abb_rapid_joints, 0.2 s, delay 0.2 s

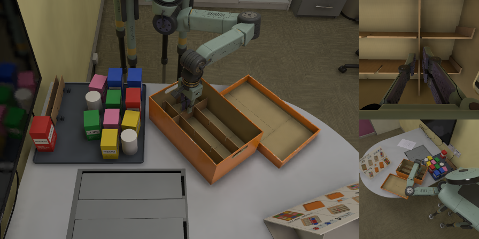R joints -53 101 79 120 75 94 4, 630 -61 84, 0 0 -100, -95 -30 0, 14. Torso joints 554. Base. Camera 1389 -469 1098, -55 28 -79, 37 93 6
MoveAbsJ [-53.0,100.7,79.1,119.9,75.3,93.9,4.2], vmax, fine, tool0;
g_MoveTo 14.0;
Set_torso [554.3];
Set_base [0.0,0.0,0.0];

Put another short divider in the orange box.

MoveAbsJ [-52.3,106.2,71.2,115.7,67.1,99.0,4.1], vmax, fine, tool0;
Set_base [0.0,0.1,0.0];
